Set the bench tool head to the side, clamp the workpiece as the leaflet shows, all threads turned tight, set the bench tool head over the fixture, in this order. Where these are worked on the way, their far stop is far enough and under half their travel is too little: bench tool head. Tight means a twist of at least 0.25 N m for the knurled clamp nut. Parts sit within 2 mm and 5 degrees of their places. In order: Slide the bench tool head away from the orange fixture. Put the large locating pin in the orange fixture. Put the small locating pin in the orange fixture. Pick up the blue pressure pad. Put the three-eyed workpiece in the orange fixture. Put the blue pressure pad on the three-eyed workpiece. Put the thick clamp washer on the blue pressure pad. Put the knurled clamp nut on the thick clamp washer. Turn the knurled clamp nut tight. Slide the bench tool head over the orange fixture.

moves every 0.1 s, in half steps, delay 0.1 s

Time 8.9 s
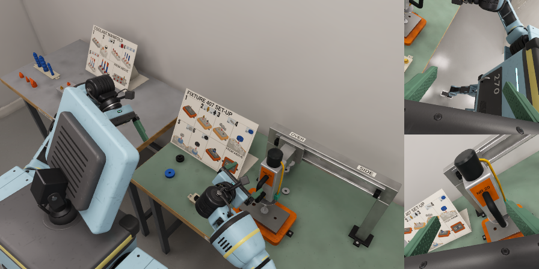C545 R532720418557544570565528430110e540718317 L440692430548563439449464422110e364714478

R491536474471502497500
R491532477474502497500e500508516
R493526481478502498500
R494520485483500496500
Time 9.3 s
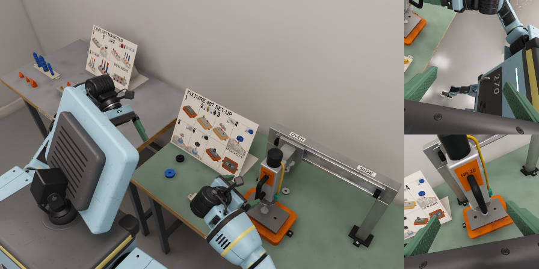C545 R530728413559556558565510424110e541718321 L440692430548563439449464422110e364714477

R495516488487500497500
R495508491490500499500
R497504495
hold
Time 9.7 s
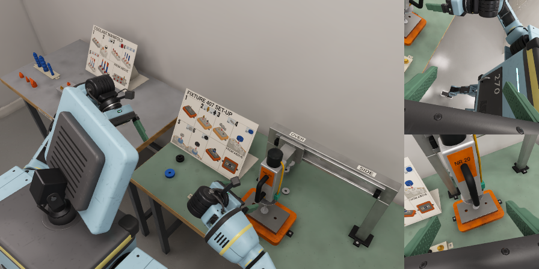C545 R529732410560561551565501424110e541718322 L440692430548563439449464422110e364714477

hold
hold
R530524523500500500460
R559548544500500500460
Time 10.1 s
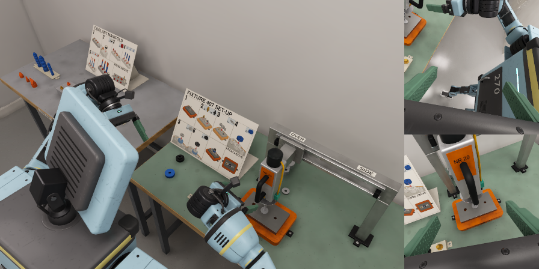C545 R529732410560561551565500424110e541718322 L440692430548563439449464422110e364714477

R570560550500500500460
R567556551500500500468
R552548541
R537536531
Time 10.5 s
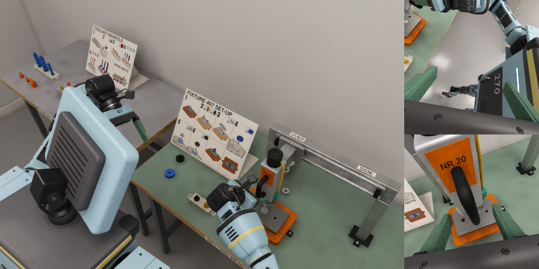C545 R544745421560562550564500423064e540724323 L440692430548563439449464422110e364714477

R520520517
hold
hold
hold
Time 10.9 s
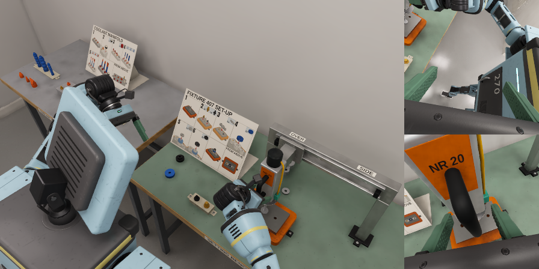C545 R548748424560562551564500424064e540726324 L440692430548563439449464422110e364714477

R500500500500500500460 L521510541507484498462
R500502500500500500460 L539520582513468497500
R500502500500500500460 L544522597514464496500
R500500500500500500460 L544520597514462496500
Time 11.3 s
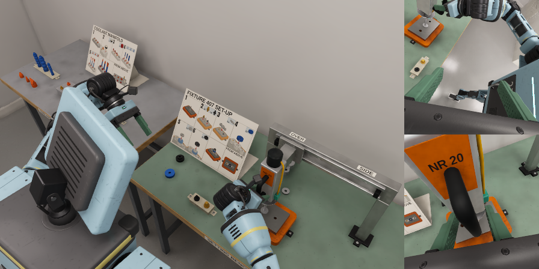C545 R548748424560562551565500424038e540726324 L445695441557566451461470413084e361713478

R500498500500500500469 L543520598515462497500
R500498500 L543520598517462496500
R518498484 L541520597517462496500
R541498466 L540520599515462494500
